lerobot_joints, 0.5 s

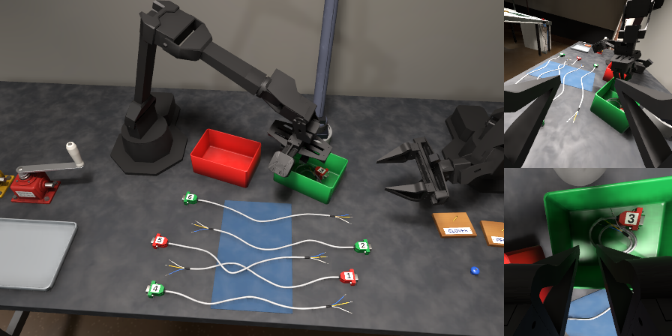R joints 72 19 95 16 70 94, 138 -58 871, -26 2 -97, 45 89 -11, 20. L joints 41 -2 147 128 58 37, 253 125 958, 12 -98 -14, -98 -14 16, 66. Camera 770 -136 1561, -65 -4 -76, -6 100 1
{"right_j1.pos": 72.2, "right_j2.pos": 19.4, "right_j3.pos": 94.8, "right_j4.pos": 15.6, "right_j5.pos": 70.2, "right_j6.pos": 94.1, "right_grip.pos": 31, "left_j1.pos": 40.6, "left_j2.pos": -2.2, "left_j3.pos": 146.7, "left_j4.pos": 127.6, "left_j5.pos": 57.6, "left_j6.pos": 36.7, "left_grip.pos": 100}

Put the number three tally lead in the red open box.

{"right_j1.pos": 74.5, "right_j2.pos": 23.7, "right_j3.pos": 99.4, "right_j4.pos": 15.5, "right_j5.pos": 60.8, "right_j6.pos": 94.2, "right_grip.pos": 31, "left_j1.pos": 40.6, "left_j2.pos": -2.2, "left_j3.pos": 146.7, "left_j4.pos": 127.6, "left_j5.pos": 57.6, "left_j6.pos": 36.7, "left_grip.pos": 100}
